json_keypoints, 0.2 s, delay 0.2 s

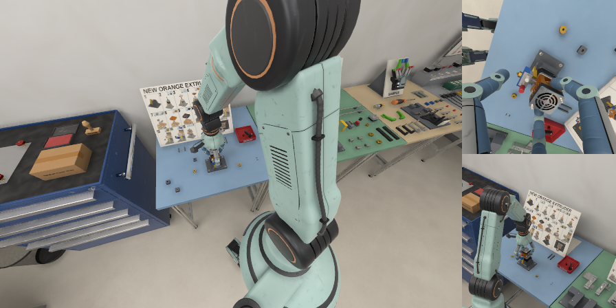R 384 -33 110, 0 0 -100, 91 -41 0, 63, tips 0 -60 147, 26 15 147, -25 15 147. Base. Camera 28 164 678, 45 -36 -82, -63 -77 0
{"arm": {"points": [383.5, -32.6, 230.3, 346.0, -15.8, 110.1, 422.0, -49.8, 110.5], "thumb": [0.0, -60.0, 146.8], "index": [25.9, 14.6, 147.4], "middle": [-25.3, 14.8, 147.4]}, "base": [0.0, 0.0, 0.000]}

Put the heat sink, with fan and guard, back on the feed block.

{"arm": {"points": [383.2, -32.6, 230.2, 342.5, -14.4, 110.0, 425.0, -51.3, 110.4], "thumb": [0.0, -60.3, 146.8], "index": [30.9, 17.6, 147.4], "middle": [-30.3, 17.8, 147.4]}, "base": [-0.1, 0.1, 0.000]}
